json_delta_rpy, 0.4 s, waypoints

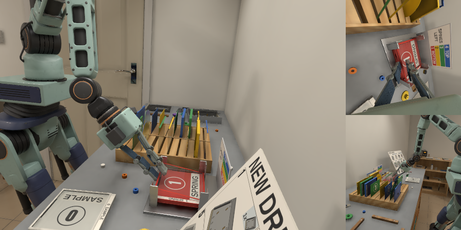R 537 -250 862, 69 1 -73, 73 2 69, 18. Base. Camera 628 -742 1178, -11 95 -29, 99 14 7

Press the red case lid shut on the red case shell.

{"arm": {"position": {"x": -5.0, "y": -0.3, "z": -4.8}, "rotation": {"roll": -0.2, "pitch": 4.8, "yaw": -0.2}}, "base": {"forward": 0.0, "left": -0.1, "turn_left": 0.0}}
